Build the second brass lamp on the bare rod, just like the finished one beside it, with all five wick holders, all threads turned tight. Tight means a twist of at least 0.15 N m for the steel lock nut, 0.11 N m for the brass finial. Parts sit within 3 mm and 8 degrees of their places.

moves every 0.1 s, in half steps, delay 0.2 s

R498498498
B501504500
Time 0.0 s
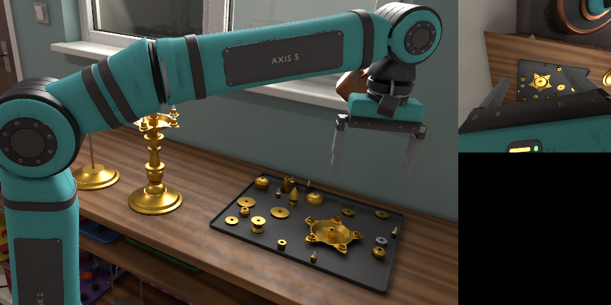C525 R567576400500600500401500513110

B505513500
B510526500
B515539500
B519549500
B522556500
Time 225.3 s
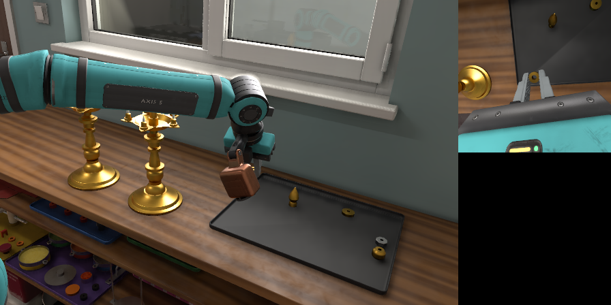C525 R517608469515592537594499465019

R418398580503488501500
R419400579503488501500
R417400581501488502500
R414402580500488500500
R408406577500486500500
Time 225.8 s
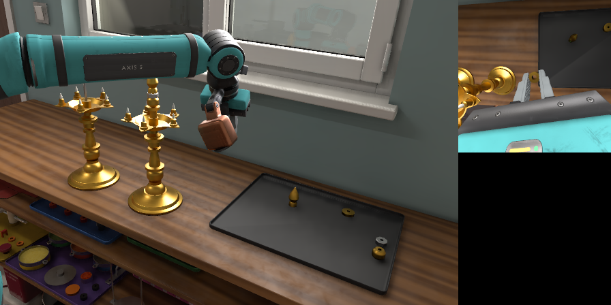C525 R503590483512592538596499472019

R402412576502486499500
R394420575503486501500
R388428573503488501500
R379436568503488501500
R374444566503488501500
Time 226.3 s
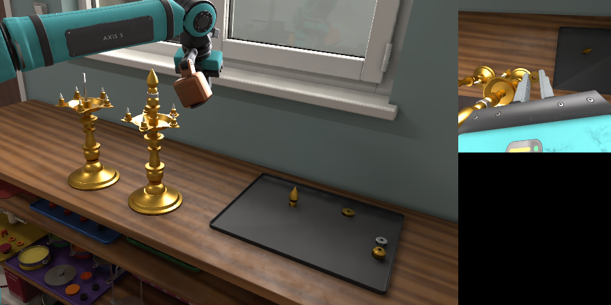C525 R483573499509592539598499480019

R369452559501488502500
R365462556501486502500
R359468550501486502500
R356474544503486501500
R352480538503488501500
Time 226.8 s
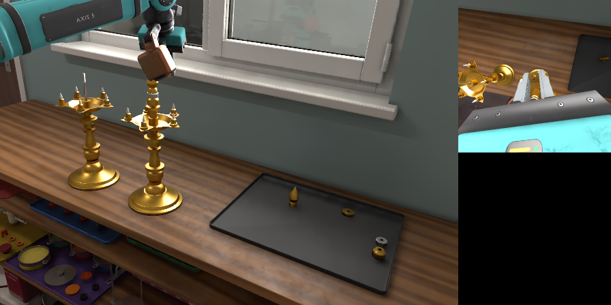C525 R457564512505592540599499489019

R350486531501488502500
R349492525500488500500
R350496521500488500500
R349500518501486502500
R353506515500488502500
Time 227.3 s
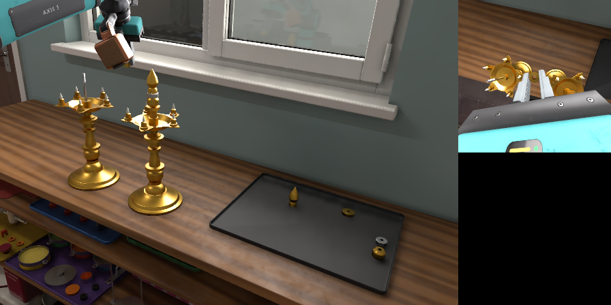C525 R427561518503592540600499496019

R367514513500488502500
R392520509500490502500
R430528506
R464532503
R488526500
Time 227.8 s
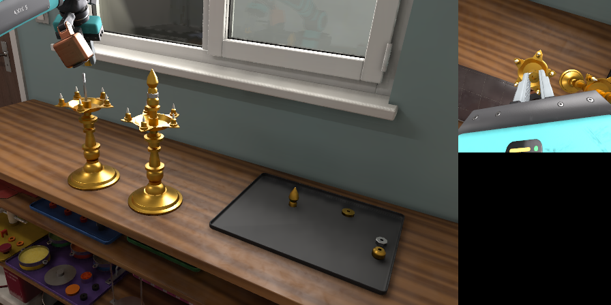C525 R401565521499592540600499504019

hold
hold
hold
hold
hold
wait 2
